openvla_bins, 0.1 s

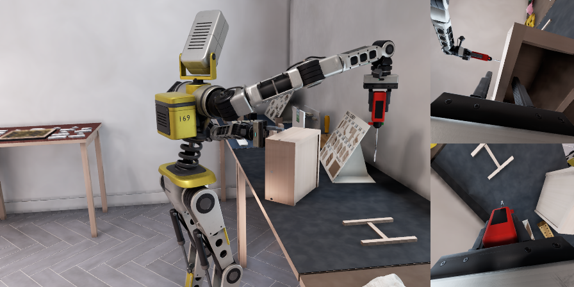R 593 -128 1387, 4 97 26, -95 -4 30, 42. L 271 -31 1582, 80 12 -59, 4 97 25, 44. Base. Camera 1432, -3 -97 -25

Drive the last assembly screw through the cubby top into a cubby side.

128 128 128 128 128 128 74 132 129 125 128 128 128 102 128 128 128
